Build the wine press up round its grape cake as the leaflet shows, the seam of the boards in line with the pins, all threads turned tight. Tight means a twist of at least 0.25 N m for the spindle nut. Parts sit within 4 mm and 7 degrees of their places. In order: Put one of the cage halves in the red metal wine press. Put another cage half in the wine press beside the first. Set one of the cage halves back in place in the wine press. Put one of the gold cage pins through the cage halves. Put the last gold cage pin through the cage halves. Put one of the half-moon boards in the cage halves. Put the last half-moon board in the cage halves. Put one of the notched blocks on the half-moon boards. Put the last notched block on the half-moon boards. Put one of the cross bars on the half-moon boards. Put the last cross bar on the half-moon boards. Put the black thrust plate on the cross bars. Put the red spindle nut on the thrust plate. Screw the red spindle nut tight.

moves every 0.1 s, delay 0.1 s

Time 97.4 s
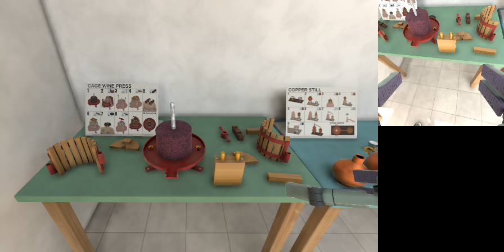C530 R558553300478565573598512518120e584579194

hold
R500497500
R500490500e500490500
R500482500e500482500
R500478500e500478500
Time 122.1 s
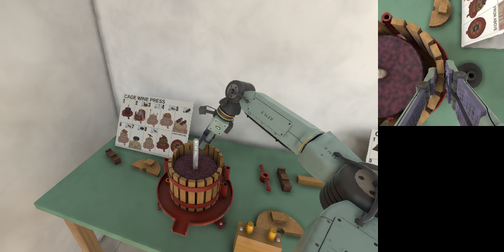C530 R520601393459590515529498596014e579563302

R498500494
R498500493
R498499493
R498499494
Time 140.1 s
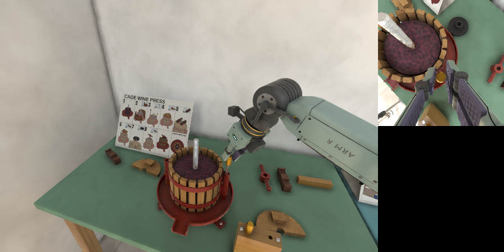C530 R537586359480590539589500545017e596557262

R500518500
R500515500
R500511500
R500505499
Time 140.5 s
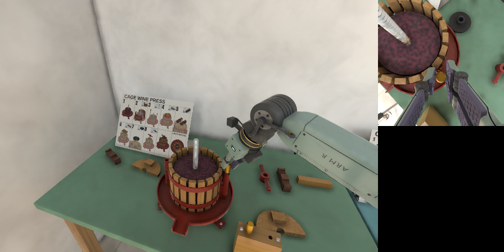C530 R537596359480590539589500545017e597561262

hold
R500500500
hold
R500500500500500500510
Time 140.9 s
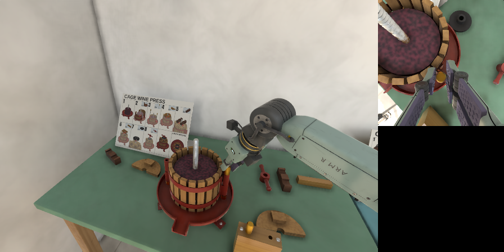C530 R537597359480590539589500545017e597562261

R500500500500500500507
hold
hold
R500499499
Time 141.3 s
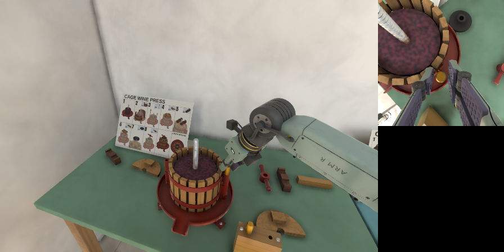C530 R537597359480590539589500546024e597562261

R501494498
R502488496
R503480494
R504475492
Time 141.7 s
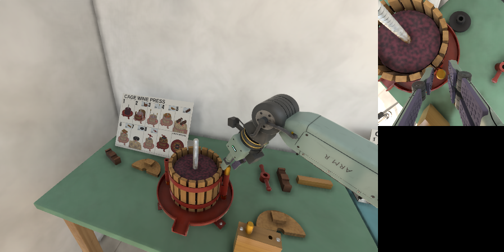C530 R537593358480590539589500545024e597561261

R506479486500498500500
R507488478500497500514
R510499465500494500500
R513507455500491500500
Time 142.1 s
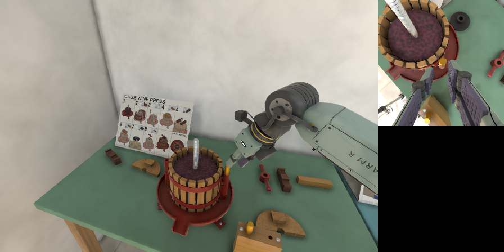C530 R540586350479590539587500548027e597559255

R515513449499489500500
R516517447499488500500
R513517453499490501500
R511516460499492501500
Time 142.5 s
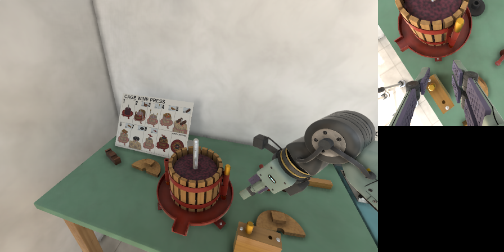C530 R547592328473590535579500562038e599571234

R508511472499495500500
R505507483
R502504492
hold
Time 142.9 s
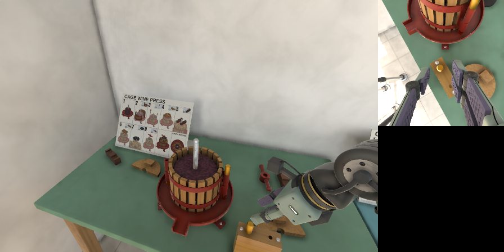C530 R549596317471589534575500566038e597581222

hold
hold
R499505502
R498512503
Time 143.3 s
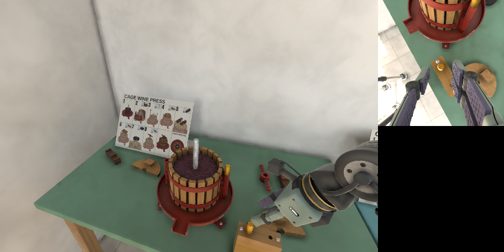C530 R550596317471590533575500566038e597581221

R496522505
R494529507
R494527507
R495522505500500499497
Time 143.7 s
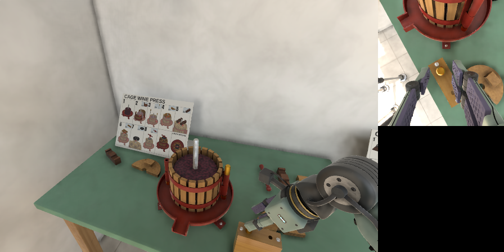C530 R547607319470590533575501566038e597586222

R496517503
R497512503500500500500
R499507502
hold
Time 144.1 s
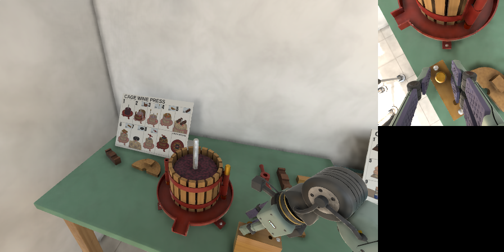C530 R546613321471590532575500566035e597590223

hold
R500500500500500500465
hold
hold
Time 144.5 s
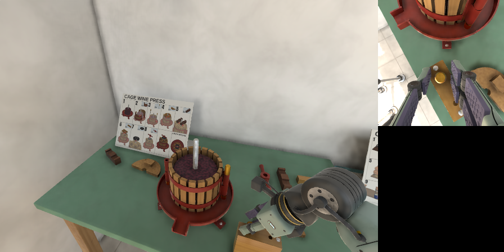C530 R546614321471590532575500566032e597590223

hold
hold
hold
R500499500
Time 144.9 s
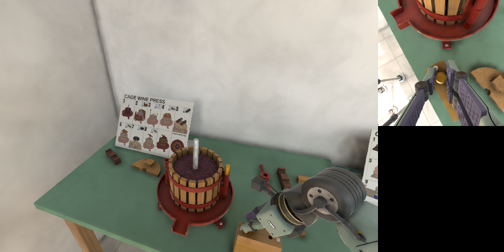C530 R546614321471590532575500566017e597590223

R500495500
R500489500
R500480500
R500472500
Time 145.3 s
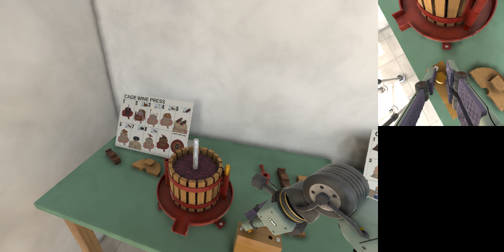C530 R546610321471590532575500566017e598589224

R500467500
R500467500
R500467500
R500467500
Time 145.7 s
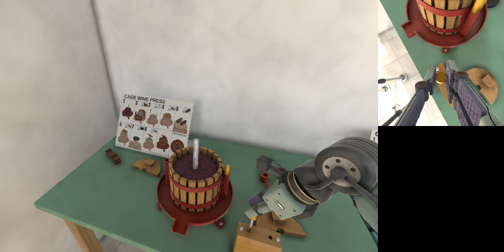C530 R546596321471590532575500566017e598580226

R500468500
R500469500
R499477500
R499486500
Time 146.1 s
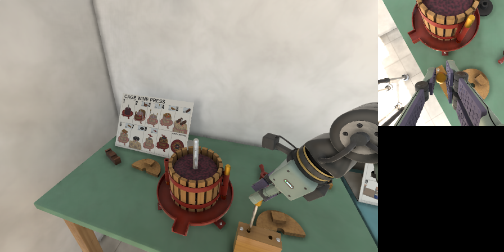C530 R546582321471590532575500566017e598572229

R500494501
hold
hold
hold
R495498501500499500500
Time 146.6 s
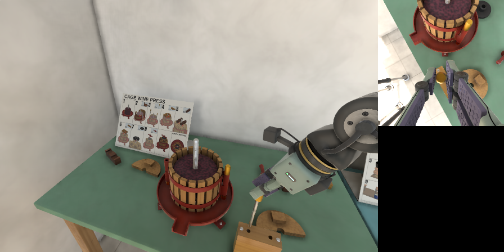C530 R546580321471590532575500566017e598569230

R489496503500498500500
R479492506500497500500
R469489509500494500500
R459486512500490500500
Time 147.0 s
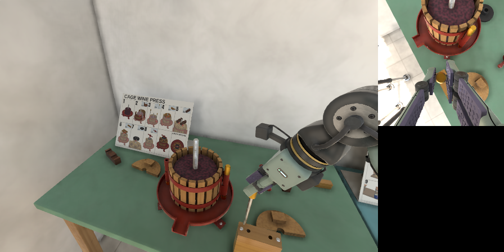C530 R541578322470590531573500569017e598566234

R453483515500487500500
R450482519501485500500
R451482522501484501500
R454481525500484501500
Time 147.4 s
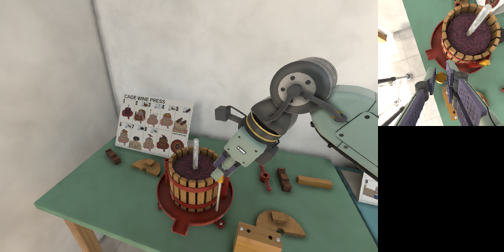C530 R521571329465590525559500581017e597556254

R457481529500484501500
R462482533501486500500
R467482537501489500500
R474483538501493501500e474494545
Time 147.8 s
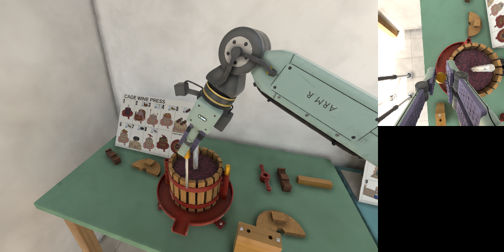C530 R502563342460590515538501593017e587548279

R480485539502496501500e475502543
R482488542e472498538
R483493544
R485501540
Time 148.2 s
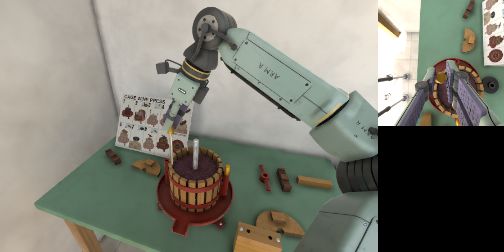C530 R491557359458590513530500595017e575546298

R488510533501501500500
R492520524
R496526515
R499523508
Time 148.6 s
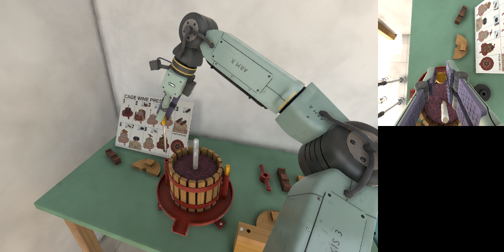C530 R485560374459590513530500595017e566546307

R501515503
R501508500
hold
hold
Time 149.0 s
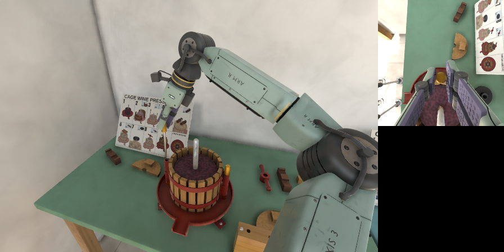C530 R485568376458590514531500595017e568550308

hold
R500500500
R500502501
R500504501
R500505500
R500505499
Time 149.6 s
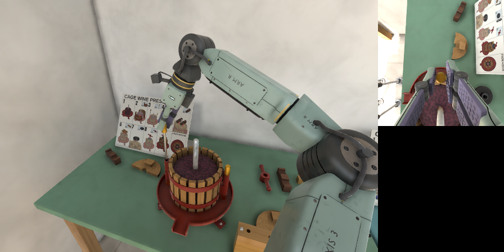C530 R485569376458590514531500595017e568550308

R500505500
R501505500
R501505500
R500504500
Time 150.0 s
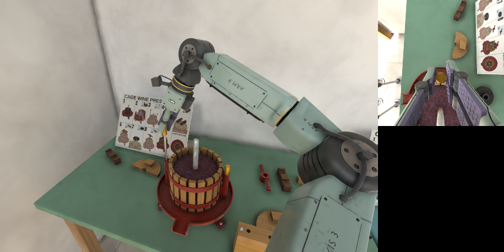C530 R485571376459590514531500595017e568551308

hold
hold
hold
R500504500
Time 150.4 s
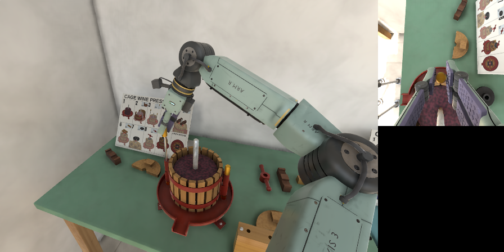C530 R485572376458590514531500595017e569552308

R500509500
R500514500
R501517500
R501519500
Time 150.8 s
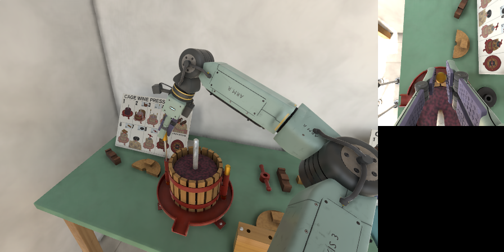C530 R485576376458590514531500595017e570554308

R500520500
R500519500
R500519500
R500519500
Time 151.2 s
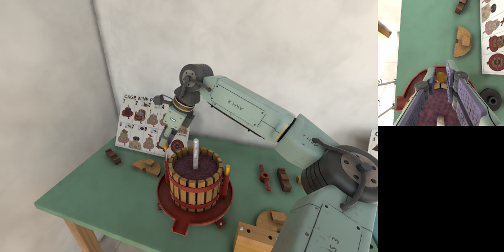C530 R485586376458590514531500595017e572558308

R500519500
R501518500
R500519499
R500515500
